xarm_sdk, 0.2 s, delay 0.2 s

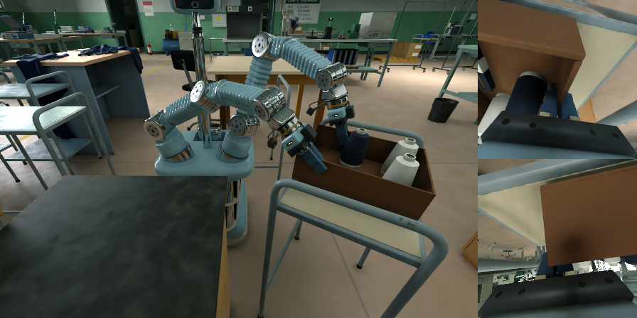R 532 407 26, 39 65 -66, -86 52 1, 9. L 344 552 11, 20 34 -92, -86 52 1, 9. Camera 1024 185 359, -85 -1 -53, -1 100 0
right.set_servo_cartesian([531.5, 407.4, 26.3, 179.5, 49.0, -121.5])
right.set_gripper_position(83)
left.set_servo_cartesian([344.1, 551.9, 11.3, 179.7, 23.6, -121.3])
left.set_gripper_position(83)

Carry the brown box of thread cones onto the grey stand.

right.set_servo_cartesian([531.2, 410.8, 10.1, 179.9, 49.9, -121.8])
right.set_gripper_position(0)
left.set_servo_cartesian([343.3, 556.1, -5.3, 180.0, 24.0, -121.2])
left.set_gripper_position(0)
